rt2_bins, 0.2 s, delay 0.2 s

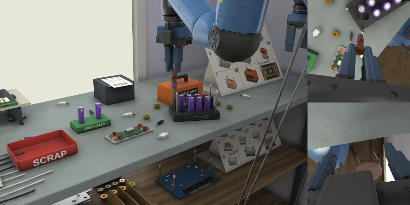R 351 -444 188, 0 0 -100, 0 -100 0, 94. L 426 105 177, 0 0 -100, -95 -31 0, 17. Base. Camera -272 706 417, 75 -56 -36, -60 -80 0

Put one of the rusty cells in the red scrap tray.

0 128 128 128 128 128 128 0 130 168 124 128 127 136 222 128 128 128
